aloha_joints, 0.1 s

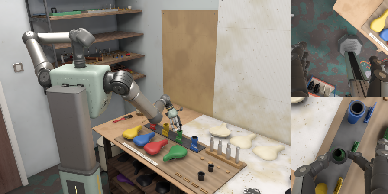R joints 27 25 -25 69 40 -98 155, 575 -465 134, -6 -47 -88, -100 8 3, 22, tips 0 -22 144, 23 85 143, 0 18 146, -23 78 145. L joints 149 44 -128 116 -79 38 -118, 452 263 537, 0 0 -100, 0 -100 0, 126, tips 0 76 145, 23 -74 147, 0 -74 147, -23 -74 147. Torso joints 870. Base. Camera -1139 -769 1059, 88 29 -36, 29 -95 -5
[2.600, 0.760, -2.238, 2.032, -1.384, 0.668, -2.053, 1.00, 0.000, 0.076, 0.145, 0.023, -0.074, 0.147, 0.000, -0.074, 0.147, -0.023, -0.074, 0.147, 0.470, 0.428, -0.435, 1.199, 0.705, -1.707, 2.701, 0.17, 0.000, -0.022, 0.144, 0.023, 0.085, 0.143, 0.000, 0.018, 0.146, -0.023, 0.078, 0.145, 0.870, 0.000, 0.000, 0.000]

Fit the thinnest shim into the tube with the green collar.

[2.601, 0.760, -2.237, 2.033, -1.384, 0.669, -2.053, 1.00, 0.000, 0.076, 0.145, 0.023, -0.074, 0.147, 0.000, -0.074, 0.147, -0.023, -0.074, 0.147, 0.484, 0.406, -0.433, 1.165, 0.692, -1.679, 2.696, 0.06, 0.000, 0.004, 0.132, 0.023, 0.090, 0.139, 0.000, -0.020, 0.124, -0.023, 0.078, 0.145, 0.870, 0.000, 0.000, 0.000]
